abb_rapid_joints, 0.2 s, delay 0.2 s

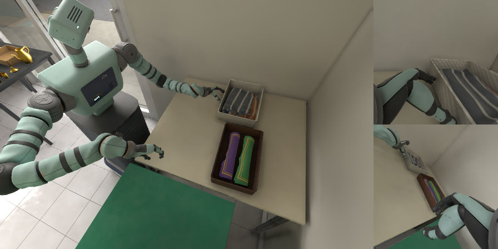R joints 84 74 -71 119 79 -47 46, 533 -130 181, 13 12 -99, 73 66 17, 38, tips 13 14 105, 18 65 105, 3 64 105. L joints 22 28 1 97 0 -89 157, 576 472 44, 80 17 -57, 21 -98 1, 81, tips 13 11 103, 18 -89 104, 3 -90 105. Torso joints 176. Base. Camera 868 -324 838, -37 49 -79, 85 53 -7
T_ROB_R: MoveAbsJ [84.0,74.0,-71.2,118.6,78.9,-47.1,46.2], vmax, fine, tool0;
T_ROB_R: g_MoveTo 38.4;
T_ROB_R: Set_thumb [12.6,13.6,104.6];
T_ROB_R: Set_index [17.7,64.8,105.2];
T_ROB_R: Set_middle [3.5,64.4,105.0];
T_ROB_L: MoveAbsJ [21.7,28.4,1.3,97.0,-0.3,-88.7,156.7], vmax, fine, tool0;
T_ROB_L: g_MoveTo 80.6;
T_ROB_L: Set_thumb [13.0,10.8,103.1];
T_ROB_L: Set_index [17.7,-88.7,104.4];
T_ROB_L: Set_middle [3.5,-89.6,105.5];
Set_torso [176.2];
Set_base [0.0,0.0,0.0];

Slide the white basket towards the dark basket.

T_ROB_R: MoveAbsJ [84.0,74.0,-71.2,118.5,79.0,-47.0,46.1], vmax, fine, tool0;
T_ROB_R: g_MoveTo 38.2;
T_ROB_R: Set_thumb [12.7,13.5,104.6];
T_ROB_R: Set_index [17.7,64.9,105.3];
T_ROB_R: Set_middle [3.5,64.3,105.1];
T_ROB_L: MoveAbsJ [23.8,27.1,2.6,94.2,-1.9,-86.8,154.7], vmax, fine, tool0;
T_ROB_L: Set_thumb [12.6,10.3,103.3];
T_ROB_L: Set_index [17.8,-89.3,104.1];
T_ROB_L: Set_middle [3.5,-89.8,105.5];
